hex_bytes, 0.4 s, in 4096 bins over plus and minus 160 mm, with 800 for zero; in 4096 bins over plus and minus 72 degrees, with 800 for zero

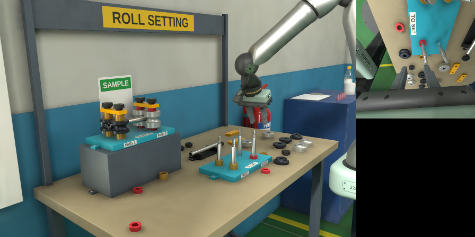R 280 246 1112, 27 91 33, -77 0 64, 38. Base. Camera 1272, -1 20 98, 100 3 0

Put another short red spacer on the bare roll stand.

AFD60BAB27C97FE795A7F800800800
